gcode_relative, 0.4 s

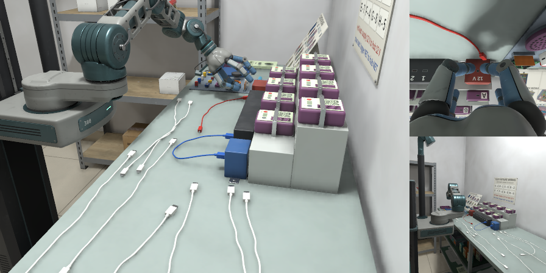R 500 497 865, 69 2 -72, 48 73 48, 78, tips 0 -20 157, 20 0 157, 0 77 158, -81 0 158. Base. Camera 743 -795 1276, -26 86 -44, 96 28 -1

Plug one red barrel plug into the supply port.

G91 G1 X-23.6 Y-3.2 Z16.1 A-0.3 B11.1 C0.1 S64.7
M100 (thumb) 0.0 6.0 0.1
M100 (index) -5.7 0.0 0.1
M100 (middle) 0.0 -4.3 -0.1
M100 (ring) 3.8 0.0 -0.4
